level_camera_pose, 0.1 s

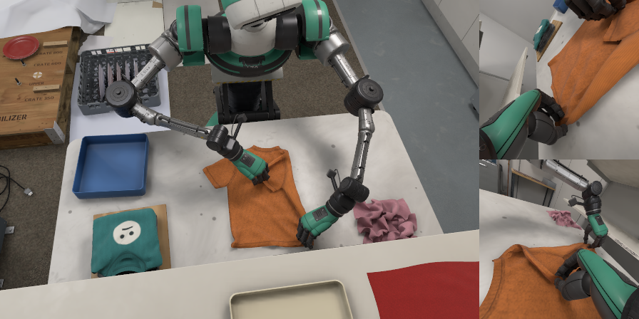R 90 1065 617, 25 96 12, 81 -14 -57, 0, tips 13 46 121, 17 58 126, 4 56 125, -13 49 122, -28 52 109. L 236 1075 396, 5 96 -29, 97 2 23, 12, tips 15 -33 124, 21 -61 125, 4 -60 125, -13 -59 122, -28 -61 109. Base. Camera 1093, 1 85 53, 100 -2 0
R522766404525596512581486443000t500500500i500500500m500500500r500500500l500500500 L559769349505596471597502523012t500500500i500500500m500500500r500500500l500500500 B500500500

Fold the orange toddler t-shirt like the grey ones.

Rt506523488i502480492m501491496l500501500 L559769349505596471597502523005t500496500i500504500m500505500r500505500l500505500
